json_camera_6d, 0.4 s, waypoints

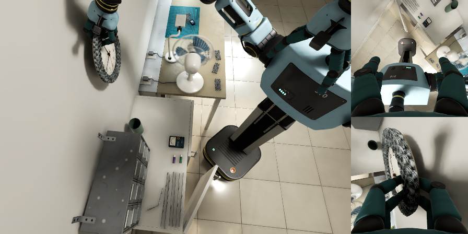R -263 -274 597, -51 31 81, -86 -29 -43, 2, tips 18 -13 130, 19 5 129, -19 5 129, -19 -12 130. L 282 -115 389, 1 42 91, -64 -70 33, 112, tips 19 66 131, 19 -66 131, -19 -66 131, -19 66 131. Camera 1856, -1 -42 -91
{"right": {"position": [-0.263, -0.274, 0.597], "rotation": [-0.099, 0.907, -0.409, -0.857, -0.287, -0.428], "gripper": 0.002, "thumb": [0.018, -0.013, 0.130], "index": [0.019, 0.005, 0.129], "middle": [-0.019, 0.005, 0.129], "ring": [-0.019, -0.012, 0.130]}, "left": {"position": [0.282, -0.115, 0.389], "rotation": [-0.772, 0.579, -0.263, -0.636, -0.698, 0.330], "gripper": 0.112, "thumb": [0.019, 0.066, 0.131], "index": [0.019, -0.066, 0.131], "middle": [-0.019, -0.066, 0.131], "ring": [-0.019, 0.066, 0.131]}}

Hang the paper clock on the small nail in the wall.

{"right": {"position": [-0.280, -0.273, 0.603], "rotation": [-0.100, 0.910, -0.402, -0.859, -0.283, -0.427], "gripper": 0.000, "thumb": [0.018, -0.009, 0.129], "index": [0.019, 0.000, 0.127], "middle": [-0.019, 0.000, 0.126], "ring": [-0.019, -0.004, 0.127]}, "left": {"position": [0.282, -0.115, 0.389], "rotation": [-0.772, 0.579, -0.264, -0.636, -0.698, 0.329], "gripper": 0.112, "thumb": [0.019, 0.066, 0.131], "index": [0.019, -0.066, 0.131], "middle": [-0.019, -0.066, 0.131], "ring": [-0.019, 0.066, 0.131]}}
